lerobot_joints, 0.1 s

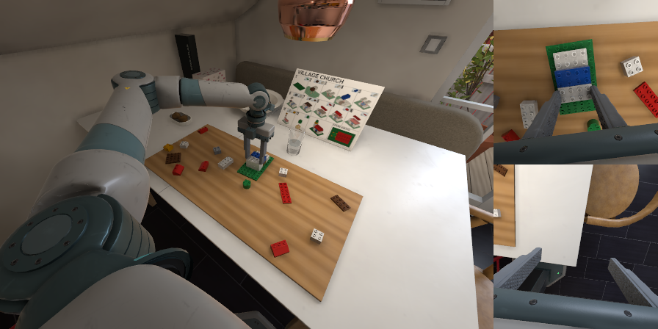R joints 136 60 -106 124 -58 98 -116, 420 -310 331, 0 0 -100, 0 -100 0, 128. L joints 94 59 -101 102 90 -82 49, 591 386 66, 0 0 -100, 11 -99 0, 57. Torso joints 595. Base. Head 38 43. Camera 119 51 575, 57 45 -69, 62 -78 0
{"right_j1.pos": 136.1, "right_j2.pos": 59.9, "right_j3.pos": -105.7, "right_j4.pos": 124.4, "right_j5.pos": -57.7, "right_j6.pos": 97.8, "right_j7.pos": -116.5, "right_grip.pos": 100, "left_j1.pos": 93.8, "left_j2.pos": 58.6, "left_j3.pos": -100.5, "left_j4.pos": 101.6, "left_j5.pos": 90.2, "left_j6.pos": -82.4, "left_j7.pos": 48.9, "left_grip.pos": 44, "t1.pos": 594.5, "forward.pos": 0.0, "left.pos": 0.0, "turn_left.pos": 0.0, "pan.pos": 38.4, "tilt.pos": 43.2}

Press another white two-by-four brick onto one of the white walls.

{"right_j1.pos": 136.1, "right_j2.pos": 59.9, "right_j3.pos": -105.7, "right_j4.pos": 124.4, "right_j5.pos": -57.7, "right_j6.pos": 97.8, "right_j7.pos": -116.5, "right_grip.pos": 100, "left_j1.pos": 93.7, "left_j2.pos": 58.6, "left_j3.pos": -100.6, "left_j4.pos": 101.6, "left_j5.pos": 90.2, "left_j6.pos": -82.3, "left_j7.pos": 48.9, "left_grip.pos": 56, "t1.pos": 594.6, "forward.pos": -0.1, "left.pos": 0.0, "turn_left.pos": 0.0, "pan.pos": 38.4, "tilt.pos": 43.2}
